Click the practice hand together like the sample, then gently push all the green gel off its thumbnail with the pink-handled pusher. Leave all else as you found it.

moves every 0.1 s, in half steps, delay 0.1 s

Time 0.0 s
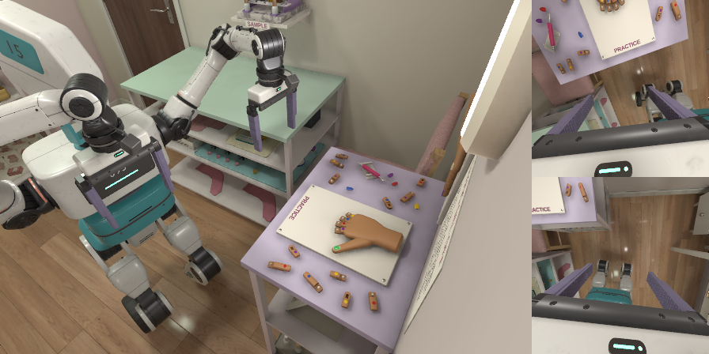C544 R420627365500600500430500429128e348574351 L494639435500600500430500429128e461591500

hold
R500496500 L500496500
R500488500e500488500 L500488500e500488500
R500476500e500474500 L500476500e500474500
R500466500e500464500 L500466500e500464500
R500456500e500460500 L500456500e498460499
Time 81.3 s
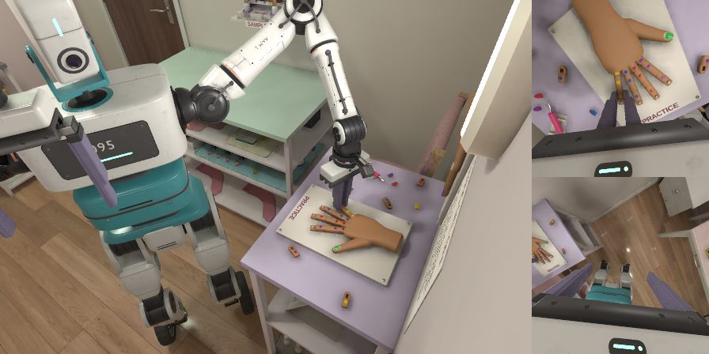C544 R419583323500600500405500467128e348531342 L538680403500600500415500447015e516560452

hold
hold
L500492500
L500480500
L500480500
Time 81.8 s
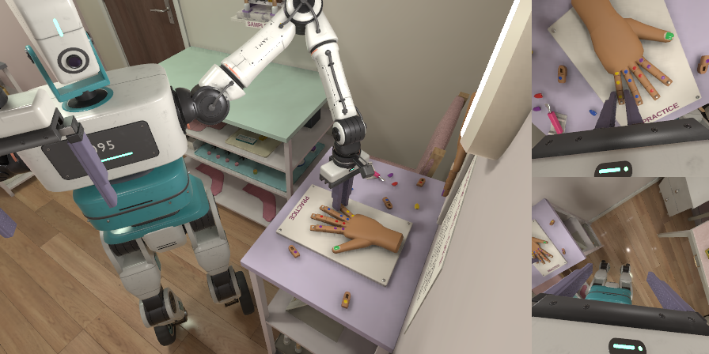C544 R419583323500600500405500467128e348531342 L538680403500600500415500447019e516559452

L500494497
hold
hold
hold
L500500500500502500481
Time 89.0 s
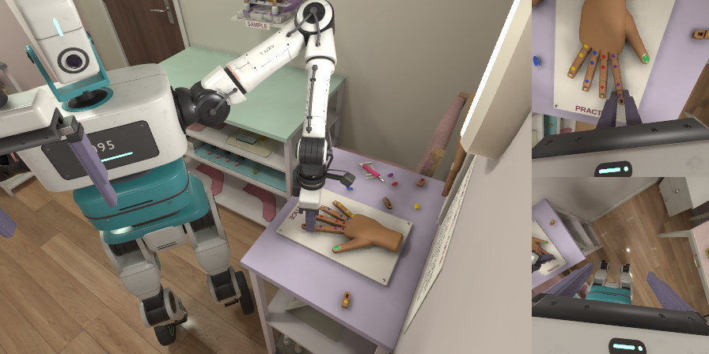C544 R419583323500600500406500467128e348531342 L515680386500600500480500402016e522565443

hold
L500502500500500500510
L500502500500500500504
L500494500
L500482500
L500482500
hold
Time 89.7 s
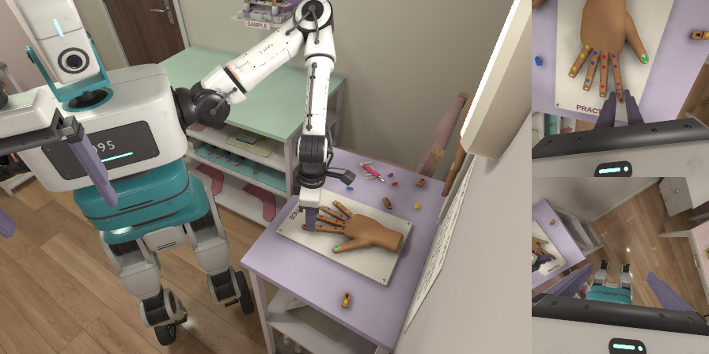C544 R419583323500600500405500467128e348531342 L515678385500600500479500402020e521564444

hold
L503502500500500500480
hold
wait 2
L500502500
L500510500
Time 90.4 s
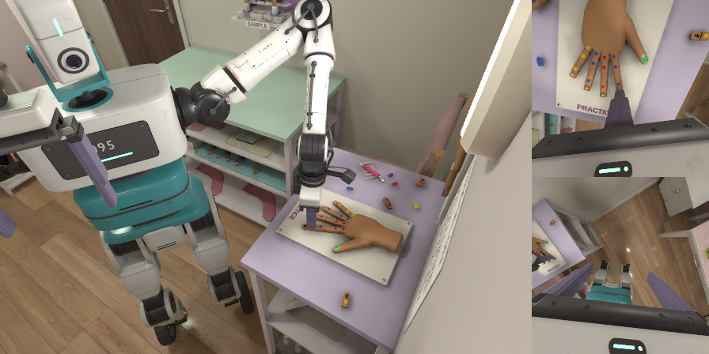C544 R419583323500600500406500467128e348531342 L515677385500600500480500402000e521563444

L500518500
L499522502
L499530502
L497530500
hold
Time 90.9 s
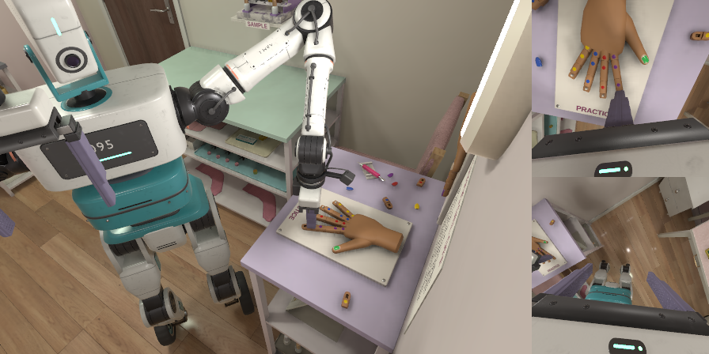C544 R418583323500600500406500467128e348531342 L515679385501600500479500402000e522564444

hold
hold
L499514502
L499500502
L497486500
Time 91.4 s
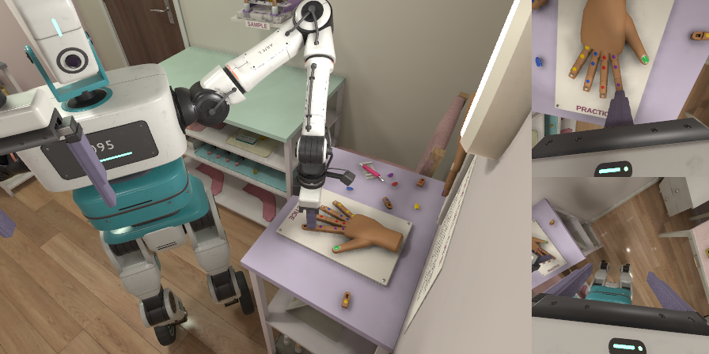C544 R419583323500600500405500467128e348531342 L515679385500600500479500402000e522564444

L502476504500504500528
L527478523498520499500
L554488544497540497500
L580496558498558496500
L594498565500568497500
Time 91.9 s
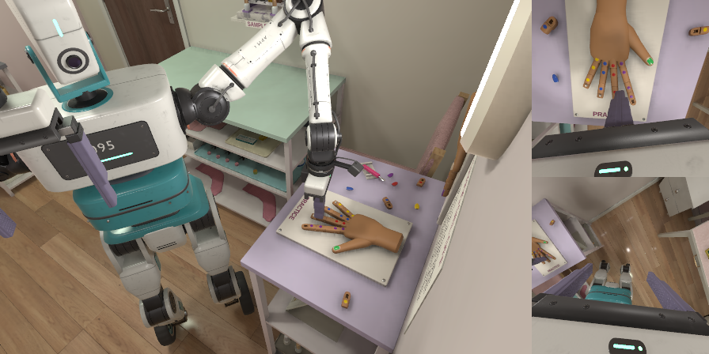C544 R419583323500600500406500467128e348531342 L523674392501600498459499409008e516558448

L606498564501572496500
L611500564500574494500
L613502562501578493500
L617504561502580491500
L622506557502580491500
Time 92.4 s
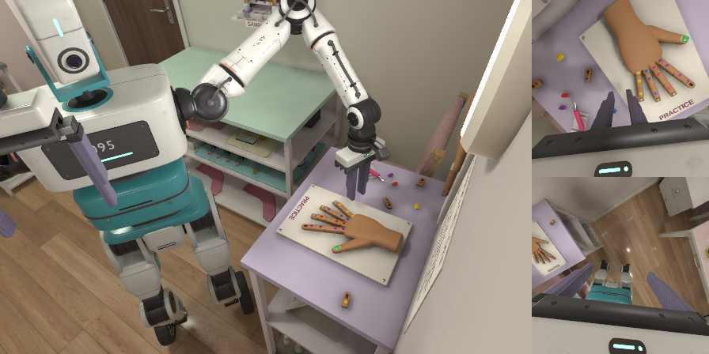C544 R419583323500600500405500467128e348531342 L553674409504600496410502456028e513561459

L626506556502582491500
L630508554503582490500
L633512548505584488500
L626514540505578488500
L611512530505568491500
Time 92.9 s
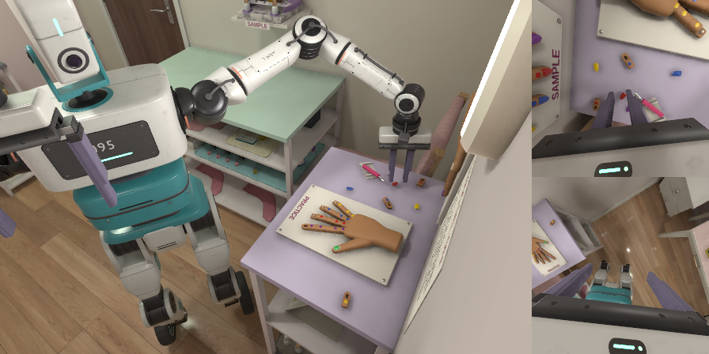C544 R419583323500600500405500467128e348531342 L591677425508599492407510536028e522582458

L585512520504552493500
L557510510504536493500
L534506503502520494500
L516504500503508497500
hold
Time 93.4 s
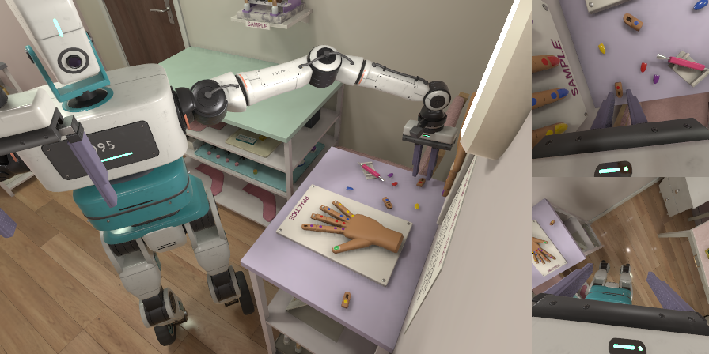C544 R419583323500600500406500467128e348531342 L605679428509599492422512562028e528593449

hold
hold
L501514498498502499500
L505528497
L505526497
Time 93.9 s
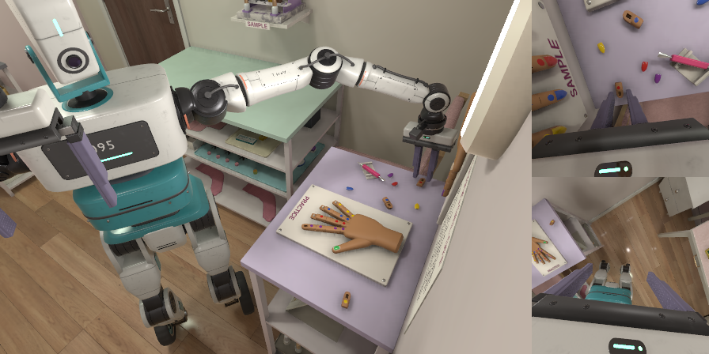C544 R419583323500600500406500467128e348531342 L606681428510599492423513563028e528594448

L501518498500500500472
L500508500
hold
hold
hold
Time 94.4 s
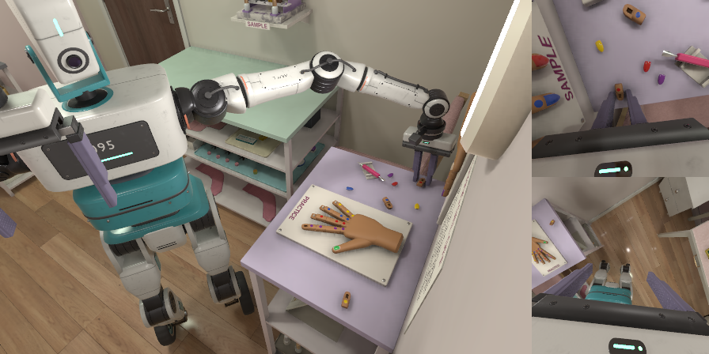C544 R419583323500600500406500467128e348531342 L606685427510599492423513563017e529596446

hold
L500496500
L500484500
L496474502
L469472508
L438478510
